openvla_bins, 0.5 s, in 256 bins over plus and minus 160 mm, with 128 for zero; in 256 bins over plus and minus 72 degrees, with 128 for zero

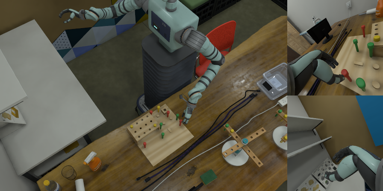R -516 -491 1719, -80 60 -6, -59 -76 28, 42, tips 13 12 104, 18 67 105, 3 67 105. L 270 160 1842, -27 47 84, 3 -87 50, 30, tips 13 -18 105, 17 -60 105, 4 -61 105. Base. Camera 1809, -3 -50 -87

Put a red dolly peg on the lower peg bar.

128 128 128 128 128 128 134 128 128 128 128 128 128 128 128 128 120 140 150 128 128 128 97 128 128 128 128 128 128 128 128 128 128 128 128
